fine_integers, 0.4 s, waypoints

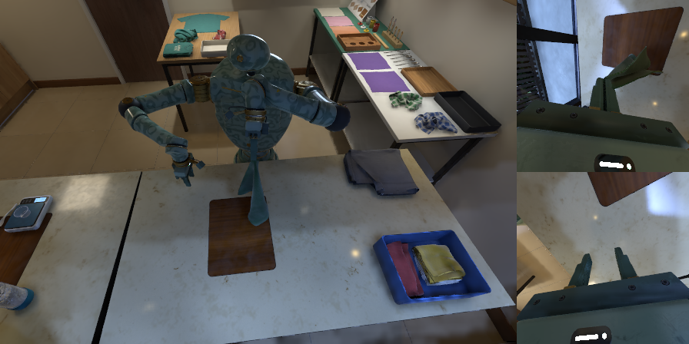R 461 -243 149, 0 -1 -100, 100 1 0, 43. L 521 57 403, 55 0 -84, -84 -1 -55, 2. Base. Camera 1032 129 981, -61 -7 -79, -10 99 -1
46096,-24258,14932,22066,22311,-73,4268,52080,5680,40292,-18989,18803,-5640,224,0,0,0

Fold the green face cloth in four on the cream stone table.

46060,-24348,14925,22072,22313,-46,4268,52029,5569,40326,-18993,18781,-5631,0,-4554,8205,1029
